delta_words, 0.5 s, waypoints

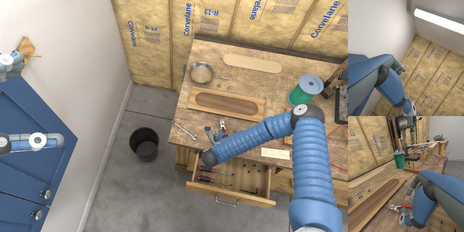R 281 1320 541, -6 79 62, 100 1 8, 33, tips 29 34 184, 29 116 185, 10 70 120, -18 65 107. L -277 455 253, 74 38 56, 50 25 -83, 154, tips 26 17 196, 37 -167 199, 7 -168 200, -22 -169 194. Camera 1558, 0 90 43, 100 0 0

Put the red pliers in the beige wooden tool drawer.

R left 4 down 65 away 23 tipnear 15 cw 1 tipright 2 open 1t500500500i500500500m500500500r500500500 L away 1 tipaway 0
